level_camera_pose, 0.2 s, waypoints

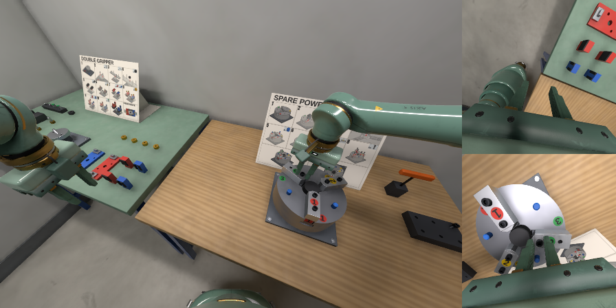R 229 392 293, 0 100 -1, -80 1 60, 20. L -373 343 200, 0 100 -1, 18 1 98, 42. Base. Camera 539, 0 72 69, 100 0 0
R557598323500600499420501560020 L407586300500600499518501598042 B500500500

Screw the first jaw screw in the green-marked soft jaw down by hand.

R557598323500600499428500569003 L407586300501600500518500598042
